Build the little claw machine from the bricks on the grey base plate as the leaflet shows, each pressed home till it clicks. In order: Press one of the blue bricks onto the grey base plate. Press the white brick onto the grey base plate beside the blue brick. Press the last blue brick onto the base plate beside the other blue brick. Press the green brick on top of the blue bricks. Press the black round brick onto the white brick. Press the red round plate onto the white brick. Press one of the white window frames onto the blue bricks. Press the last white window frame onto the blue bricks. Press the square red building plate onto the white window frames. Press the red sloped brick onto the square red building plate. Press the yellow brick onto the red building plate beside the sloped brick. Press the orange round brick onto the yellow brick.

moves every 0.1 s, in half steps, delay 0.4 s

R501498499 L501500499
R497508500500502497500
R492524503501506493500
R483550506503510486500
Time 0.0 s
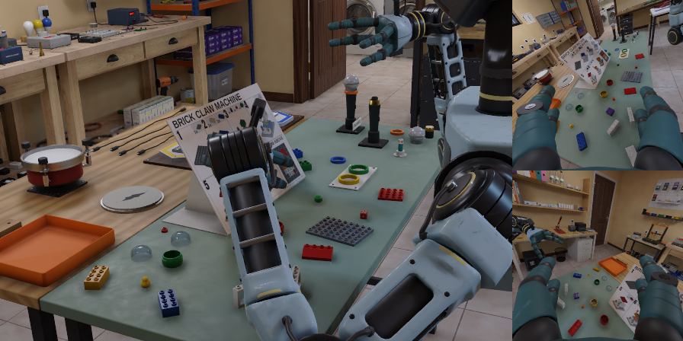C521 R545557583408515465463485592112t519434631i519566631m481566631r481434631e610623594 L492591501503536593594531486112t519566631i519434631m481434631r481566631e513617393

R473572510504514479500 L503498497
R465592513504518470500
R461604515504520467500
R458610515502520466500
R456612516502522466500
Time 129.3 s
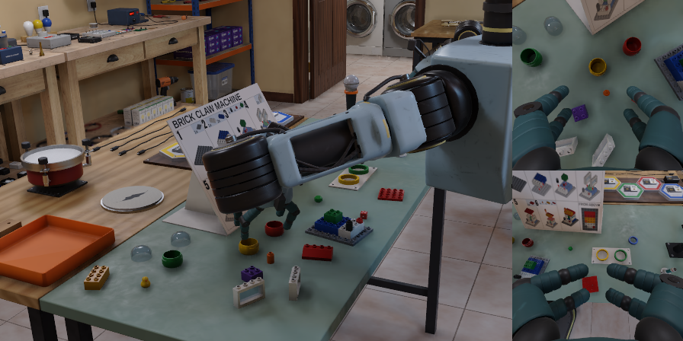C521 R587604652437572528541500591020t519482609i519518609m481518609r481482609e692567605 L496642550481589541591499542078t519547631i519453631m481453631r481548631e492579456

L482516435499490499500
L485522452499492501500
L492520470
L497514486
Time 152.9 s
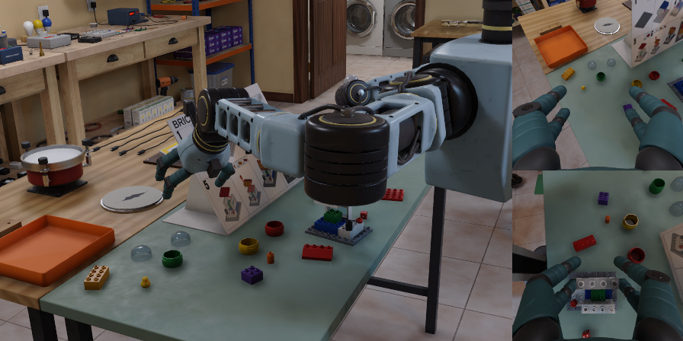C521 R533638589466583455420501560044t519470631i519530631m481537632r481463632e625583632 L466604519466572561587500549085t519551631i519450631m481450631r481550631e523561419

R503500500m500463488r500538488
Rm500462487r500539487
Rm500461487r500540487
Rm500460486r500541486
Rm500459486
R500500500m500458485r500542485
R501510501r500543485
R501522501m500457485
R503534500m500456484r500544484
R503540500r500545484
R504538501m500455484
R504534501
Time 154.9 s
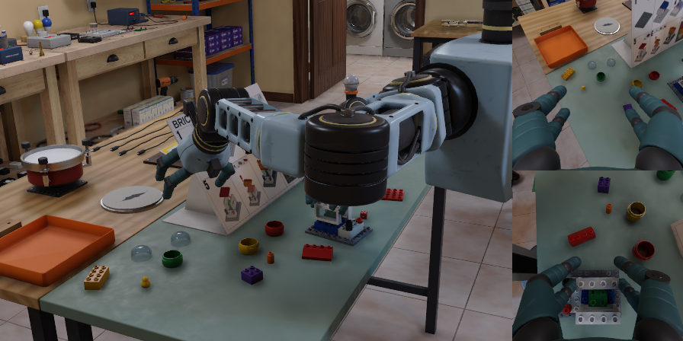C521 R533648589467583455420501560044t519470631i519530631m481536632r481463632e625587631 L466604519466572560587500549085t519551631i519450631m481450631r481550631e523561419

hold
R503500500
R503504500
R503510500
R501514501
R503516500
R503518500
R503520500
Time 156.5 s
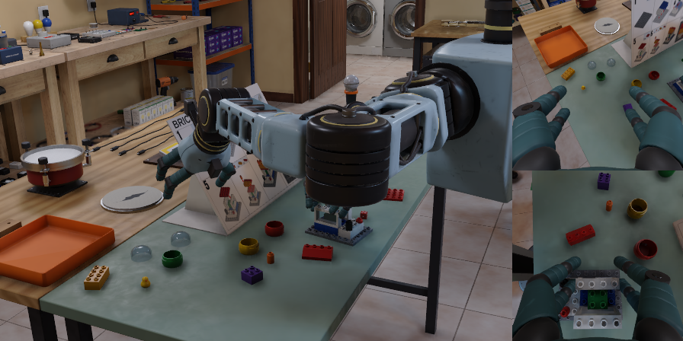C521 R533651589466583455420500560044t519470631i519530631m481536632r481463632e624588631 L467604519466572561587500549085t519551631i519450631m481450631r481550631e522561419

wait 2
R500500503t500486500i500514500m500467491r500534491
R501498501t500480500i500521500m500475496r500527495
Rm500477497r500524497
R503500500m500480497r500522497
Rm500483498r500520497
Rm500486499r500518498
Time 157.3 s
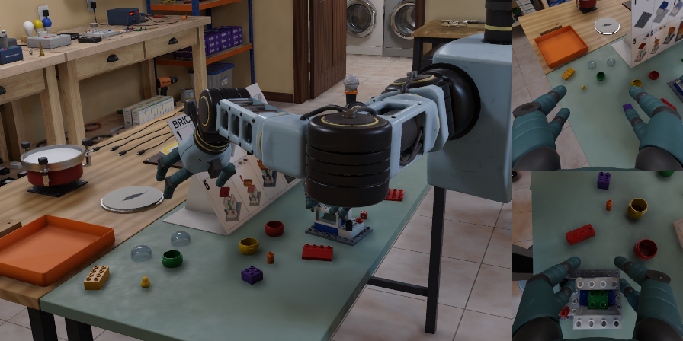C521 R533651589466583455420500560049t519467631i519532631m481536631r481463632e624588631 L467604519466572561587500549085t519551631i519450631m481450631r481550631e522561419

Rt500499500m500488499r500516499
Rm500491500r500514499
Rm500493500r500511500
Rm500496500r500508500
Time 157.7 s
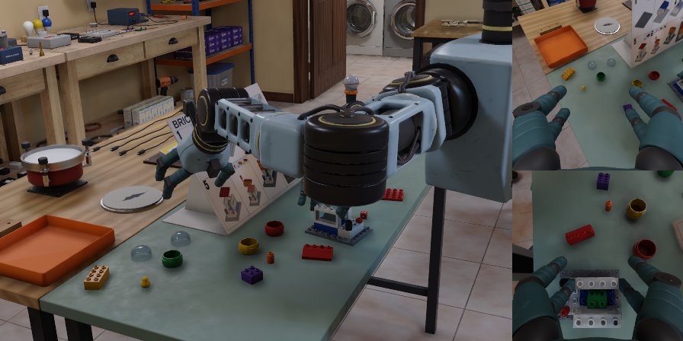C521 R533651589466583455420500560084t519450631i519550631m481536632r481462632e624588631 L466604519466572560587500549085t519551631i519450631m481450631r481550631e522561419

Rm500498500r500506500
Rm500500499r500503500
Rm500502500r500501500
Rm500504500r500499500
Rm500506500r500496500
Rm500508499r500494499
Rm500508499r500491499
R503498500m500506499r500491499
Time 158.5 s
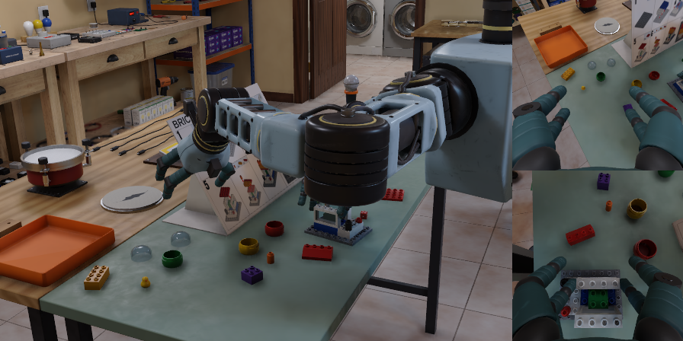C521 R533651589466583455420500560085t519450631i519550631m481540632r481462632e625588631 L466604519466572561587500549085t519551631i519450631m481450631r481550631e522561419

R503488500
R503478500
R503470500r500497500
R503470500m500501500
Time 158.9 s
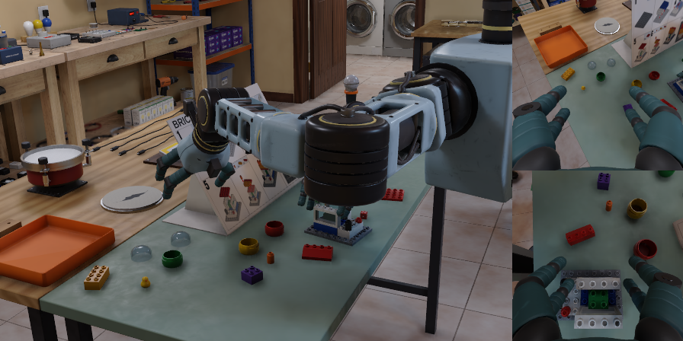C521 R533651589466583455420500560085t519450631i519550631m481548631r481455632e624588631 L466604519466572560587500549085t519551631i519450631m481450631r481550631e523561419

R503478500
hold
hold
R501498499
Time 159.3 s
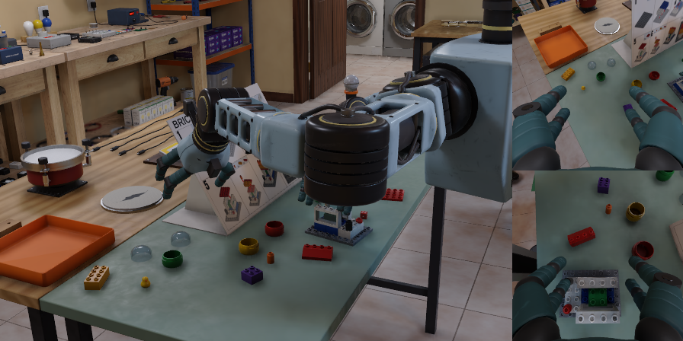C521 R533647589466583455420500560085t519450631i519550631m481550631r481450631e625587631 L466604519466572561587500549085t519551631i519450631m481450631r481550631e523561419

hold
hold
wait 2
Rt500497500i500502500m500503500r500498500
Rt500492501i500508501m500508501r500493501
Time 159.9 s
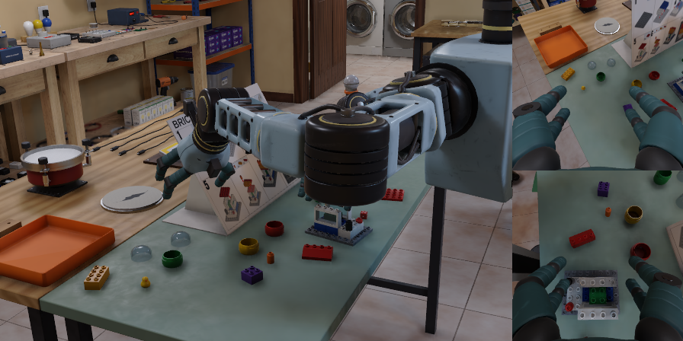C521 R533645589466583455420500560085t519450631i519550631m481550631r481449632e625586631 L466604519466572561587500549085t519551631i519450631m481450631r481550631e523561419

Rt500488500i500512500m500512500r500488500
Rt500488500i500513500m500513500r500487500
Rt500492499i500509499r500491499
hold
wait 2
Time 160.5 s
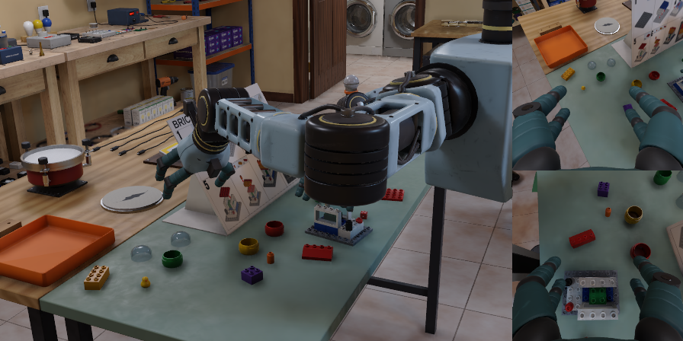C521 R533645589466583455420500560104t519439632i519559632m481559632r481441632e625586631 L466604519466572560587500549085t519551631i519450631m481450631r481550631e523561419

R513496515500508500500t500506500i500494500m500494500r500505500
R528492532501516499500t500512500i500488500m500488500r500512500
R548488557501526499500t500512500i500488500
R562484577501536499500t500511500i500489500m500490500r500510500
R573480589501542499500t500512499i500489499m500490499r500510499
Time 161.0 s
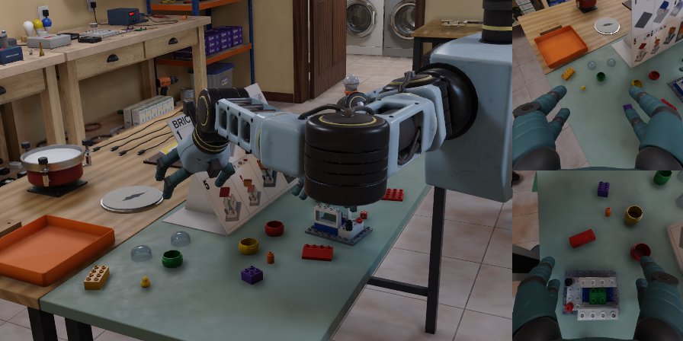C521 R533645589466583455420500560112t519434631i519566631m481566631r481434631e625586631 L466604519466572560587500549085t519551631i519450631m481450631r481550631e523561419

R575480595501546499500t500512495i500489497m500490500r500511499
R580480596503546497500t500511489i500489491m500489494r500511493
R578480597503548497500t500506491i500494494m500490489r500509491
R575480595501548496500t500503494i500495492m500494491r500506491
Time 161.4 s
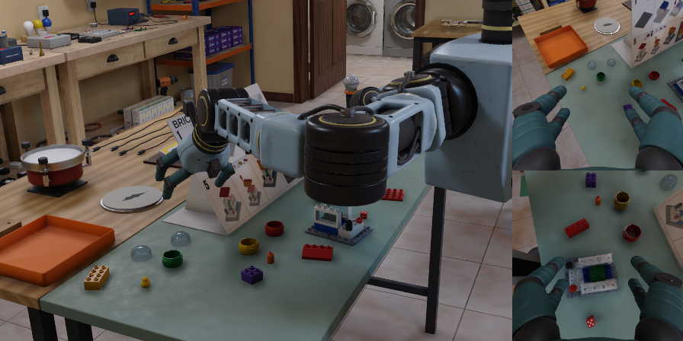C521 R541643599460583462431500572087t519449631i519552631m481553632r481447632e635584633 L466604519466572561587500549085t519551631i519450631m481450631r481550631e523561419

R570484589500548497500t500501500i500497499m500498500r500502500
R565488579500546497500t500506498i500491498m500492501r500508500
R559494571501546496500t500500499i500499497m500499497r500501497
R551498563501546496500i500501497
